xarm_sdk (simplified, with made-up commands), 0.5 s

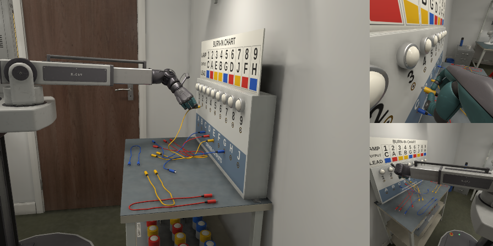R 810 31 220, 60 -4 -80, -5 -100 1, 0, tips 17 37 104, 20 56 102, 7 32 70, -8 29 64, -17 31 57. Base. Camera 398 -1246 469, 26 94 -23, 97 -26 2
arm.set_servo_cartesian([809.7, 30.6, 220.1, 179.3, -36.9, -2.7])
arm.set_gripper_position(0)
arm.move_thumb(17.0, 37.4, 104.2)
arm.move_index(19.5, 56.3, 102.3)
arm.move_middle(7.0, 32.5, 69.6)
arm.move_ring(-8.1, 28.8, 63.9)
arm.move_little(-17.4, 31.1, 56.6)
base.move(0.0, 0.0, 0.0)

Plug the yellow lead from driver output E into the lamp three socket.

arm.set_servo_cartesian([818.0, 32.2, 220.5, 179.5, -37.1, -2.7])
arm.set_gripper_position(2)
arm.move_thumb(20.0, 47.4, 98.2)
arm.move_index(20.7, 50.3, 99.3)
arm.move_middle(6.9, 33.0, 69.9)
arm.move_ring(-7.9, 28.8, 62.8)
arm.move_little(-16.1, 31.1, 57.3)
base.move(-0.1, -0.1, 0.0)
